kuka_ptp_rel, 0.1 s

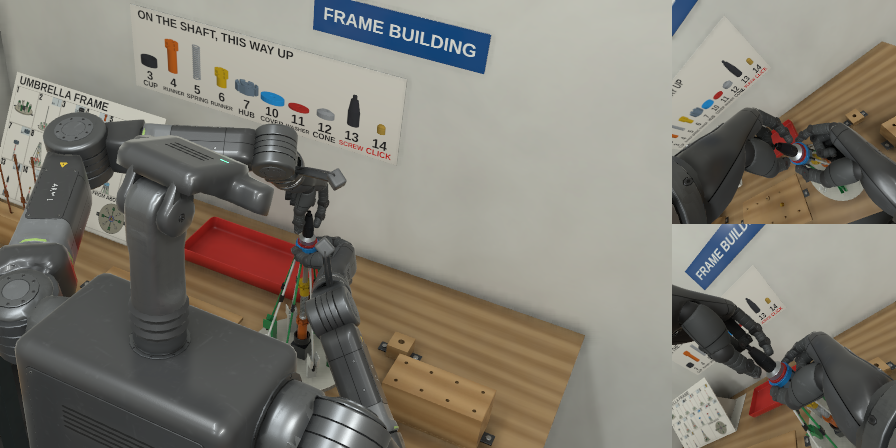R joints 31 9 -41 107 -3 -48 109, 547 74 282, 41 88 -26, 91 -42 0, 22, tips 15 21 124, 15 72 125, 6 45 62, -11 43 56, -22 42 51. L joints 102 30 -91 97 65 -80 70, 548 80 328, -2 0 -100, -100 0 2, 6, tips 6 -32 125, 25 -63 125, 7 -45 69, -10 -41 61, -21 -40 56. Torso joints 280. Base. Camera -572 -457 1247, 74 32 -59, 44 -90 6

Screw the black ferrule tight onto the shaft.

R: GRIP(7.4)
L: GRIP(10.5)
L: SET_thumb({thumb_x 0.7, thumb_y -2.5, thumb_z 0.0})
L: SET_index({index_x -0.5, index_y 1.3, index_z 0.2})
